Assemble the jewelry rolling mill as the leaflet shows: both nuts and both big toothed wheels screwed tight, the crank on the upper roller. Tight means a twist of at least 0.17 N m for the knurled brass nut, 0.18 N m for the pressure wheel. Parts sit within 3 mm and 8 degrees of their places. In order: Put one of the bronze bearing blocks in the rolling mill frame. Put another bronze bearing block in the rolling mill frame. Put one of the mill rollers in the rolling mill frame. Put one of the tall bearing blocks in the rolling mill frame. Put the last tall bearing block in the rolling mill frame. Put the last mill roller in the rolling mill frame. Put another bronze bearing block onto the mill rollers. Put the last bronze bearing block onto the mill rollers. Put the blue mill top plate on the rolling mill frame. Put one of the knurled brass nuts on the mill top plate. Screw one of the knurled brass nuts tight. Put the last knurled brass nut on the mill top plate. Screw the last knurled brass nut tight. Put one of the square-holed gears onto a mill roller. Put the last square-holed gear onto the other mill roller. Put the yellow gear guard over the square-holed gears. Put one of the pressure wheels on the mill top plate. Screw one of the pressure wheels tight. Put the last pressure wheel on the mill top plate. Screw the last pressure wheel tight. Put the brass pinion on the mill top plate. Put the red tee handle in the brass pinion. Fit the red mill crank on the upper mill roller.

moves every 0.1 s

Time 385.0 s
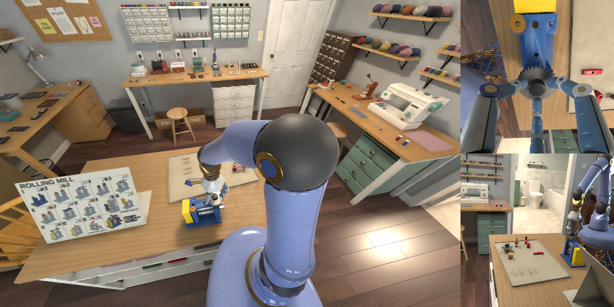C545 R485650331500600500536500593038t500473646i523513646m477514647e522534282

R500500500500444500500
R500500500500444500500
R500500500500444500500
R500500500500444500500
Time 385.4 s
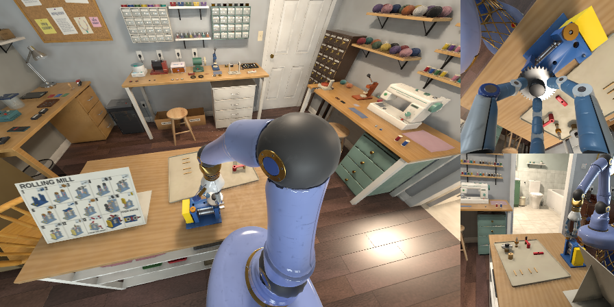C545 R485650331500600500445500583038t500473646i523513646m477514647e523534283

R500500500500444499500
R500500500500445499500
R500500500500444500500
R500499500500444500500
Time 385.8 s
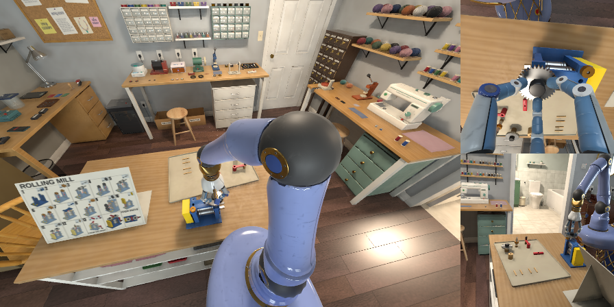C545 R485650331501600500401501515038t500473646i523513646m477514647e524534284

R501499500500444500500
R500500500500444500500
R500500500500444500500
R500500500500444500500
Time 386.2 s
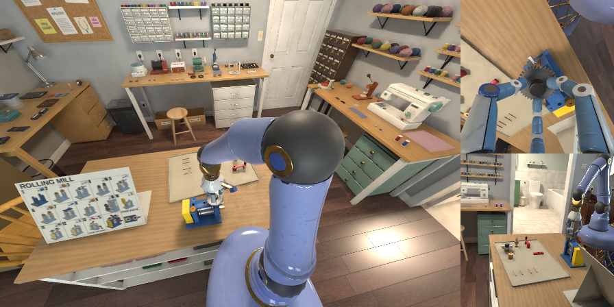C545 R485650331500600500424500436038t500473646i523513646m477514647e525534285

R500500499500444500500
R500500500500444500500
R501500500501444500500
R501500500501444500500
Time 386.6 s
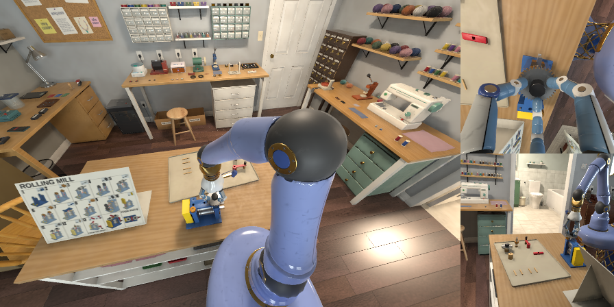C545 R485650331500600500497500400038t500473646i523513646m477514647e526534285

R500500500500444500500
R500500500500448500500
R500500500500467500500
hold
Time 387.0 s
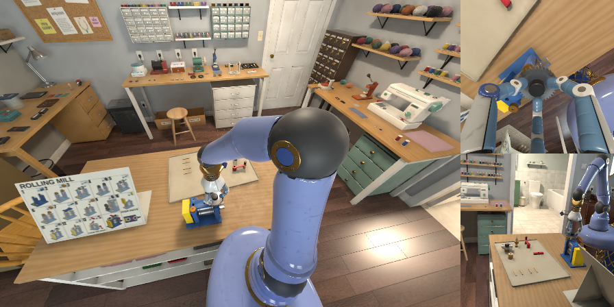C545 R485650331501600500555500416038t500473646i523513646m477514647e527534287

hold
R500499500500500500500
hold
R500500500
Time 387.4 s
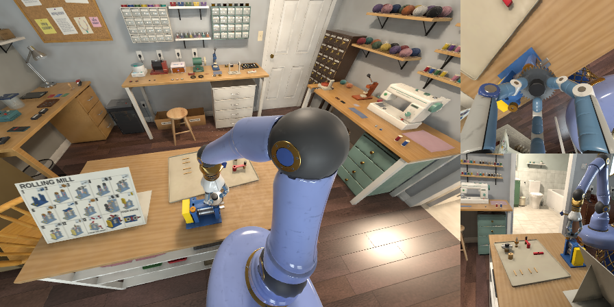C545 R485650331501600500555500416038t500473646i523513646m477514647e527534287

hold
hold
Rt500504500i496498500m505497499
hold
Rt500504500
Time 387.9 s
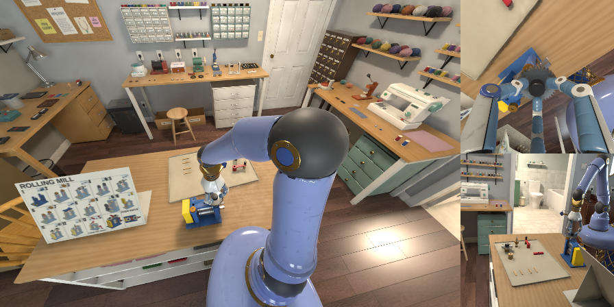C545 R485650331501600500555500416032t500476646i521512646m480512647e527534287

Rt500504500i496498500m504497500
Rt500504500i496498500m504498500
Rt500504500m499500500
Rt500502499i498499499m502499499
Rt500505498i494497497m507496497
Rt500506497i492495496m510494496
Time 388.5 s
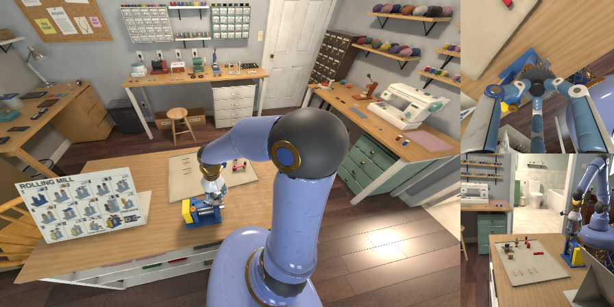C545 R485650331501600500555500416026t500479647i518511647m481511647e527534287

hold
R500500500500513500500
R500500500500535500500
R500499500500550500500i492497496
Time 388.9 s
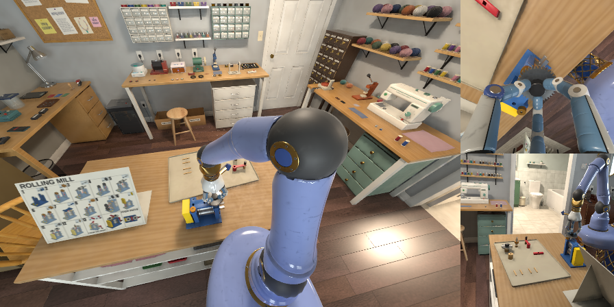C545 R485650331500600500533500406025t500479646i518509646m483511646e527534286

R501499500500555500500t500507497i491497496
R501500500500557500500t500508497i489497496m509493496
R500500500500557500500t500509496i489496495m510492494
R500500500500556500500i488495495m511491494
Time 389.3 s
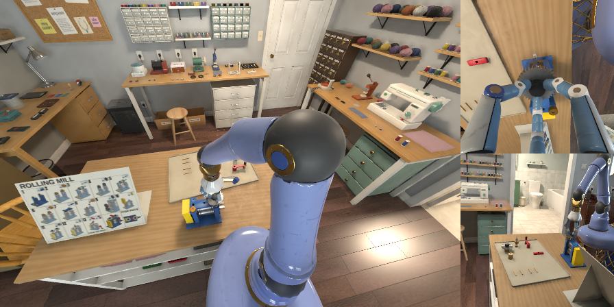C545 R485650331500600500452500412024t500480646i518509646m483511646e526534285

R500500500500556500500
R500499500500557500500
R501499500500556500500
R501500500500556500500
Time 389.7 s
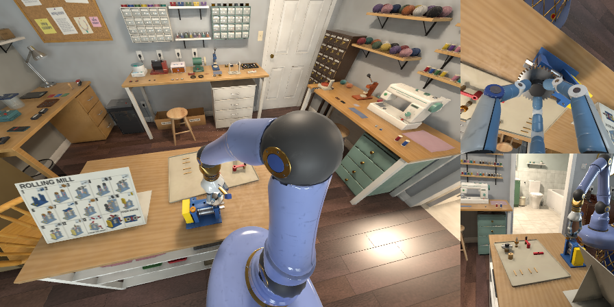C545 R485650331501600500401501488024t500480646i518509646m483510646e525534284

R500500500500556501500
R500499500500556501500
R500499500499557500500
R500500500499556500500
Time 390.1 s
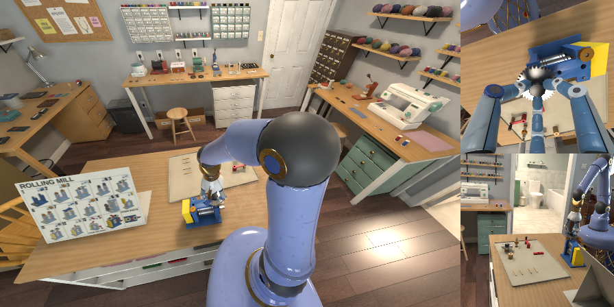C545 R485651331501600500425501566024t500480646i518509646m483510646e523534284

R501500500500556500500
R501499500500556500500
R500500500500556500500
R500500500500557500500i488496494
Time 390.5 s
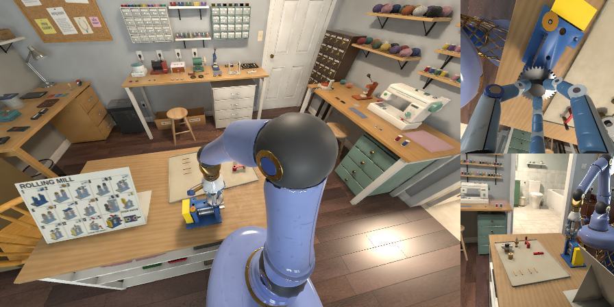C545 R485651331501600500488500599024t500480646i518509646m483510646e522534283

R500499500500556500500
R500500500500556500500
R501500500501556500500
R501499500501556500500
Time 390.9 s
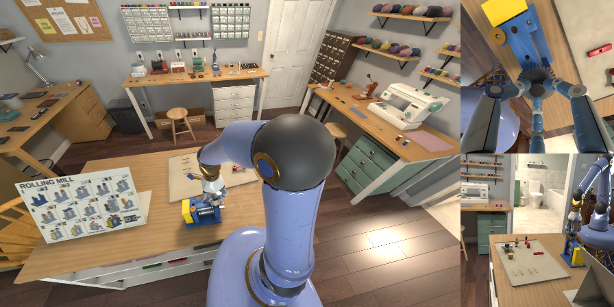C545 R485651331501600500567499574024t500480646i518509646m483510646e521534282

R500499500500556501500
R500500500500556501500
R500500500500556500500
R500499500500556500500
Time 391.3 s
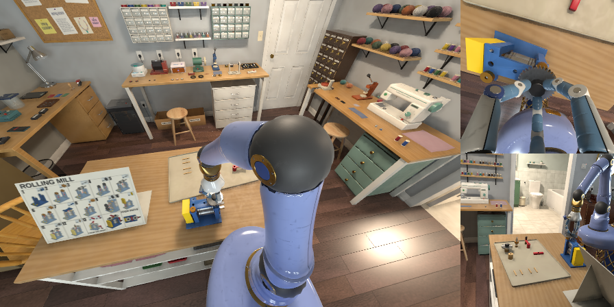C545 R485651331500600500600500500024t500480646i518509646m483510646e520534282

R500499500500556500500
R500500500500544500500i488497495m510491494
R500500500500521500500
R500499500500505500500
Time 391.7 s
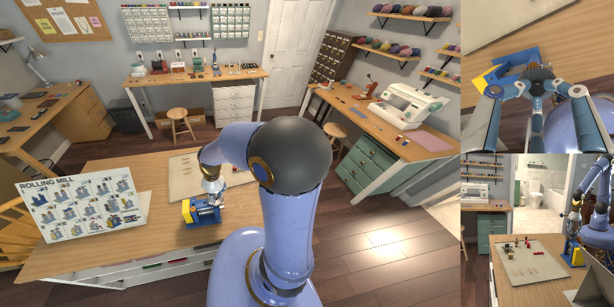C545 R485651331500600500582500443024t500480646i517510646m483510646e520534281

Rt500506498i492498497m507493496
hold
Rt500503499i496499499m504496498
Rt500501500i499500500m501500500
Rt500499500i501500500m499500500
Rt500498500i501501500m499501500
Rt500498499i502501499m498501499
Rt500497499i502501499
Ri503502500m497501500
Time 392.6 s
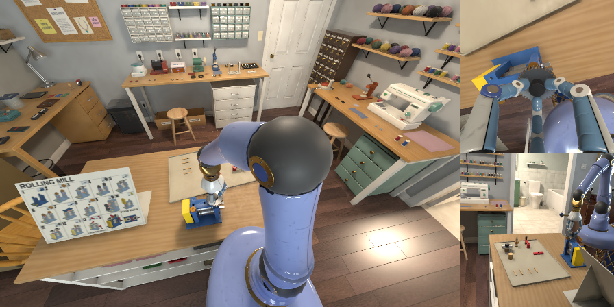C545 R485651331500600500582500443030t500477646i520511646m480511646e520534281

Rt500497500m497502500
R500500500500488500500t500498501i502501501
R500500500500465500500i502501501
R500499500500449500500
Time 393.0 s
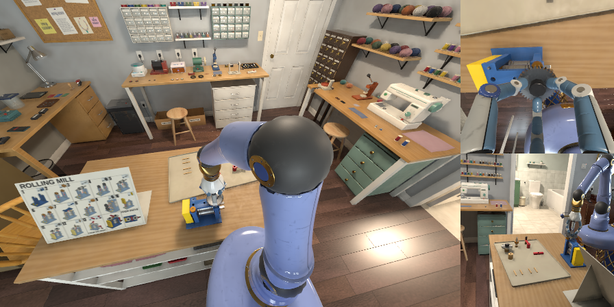C545 R485651331500600500593500464036t500474646i522513646m477513646e520534281

R501499500500445500500
R501500500501444500500
R500500500500444500500m499500501
R500500500500444500500
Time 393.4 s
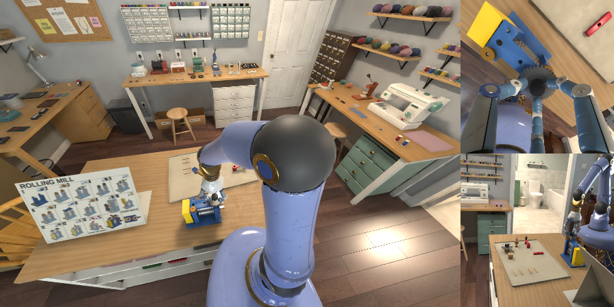C545 R485650331501600500584500555037t500473647i523513647m477513646e521534282

R500500501500444500500
R500500500500444500500
R500500500500444500500
R500500500500444500500
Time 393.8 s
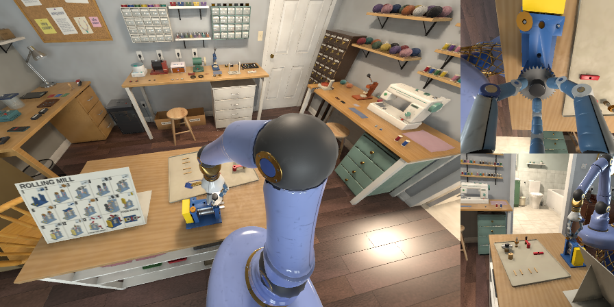C545 R485651331500600500515500599037t500473647i523513647m476513647e522534283

R500499500500444500500
R500499500500444500500
R500500500500444500500
R500500500500444500500
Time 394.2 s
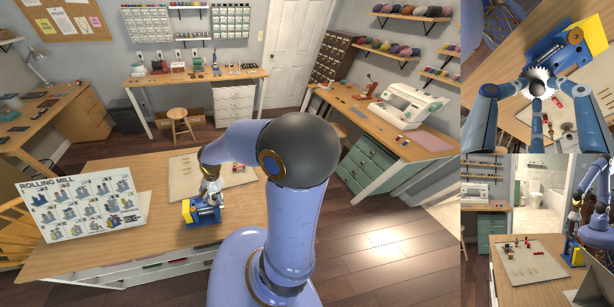C545 R485651331500600500437500577037t500473647i523513647m476513647e523534283

R500500500500443499500
R500500500500443499500
R500500500500444500500
R501500500500444500500
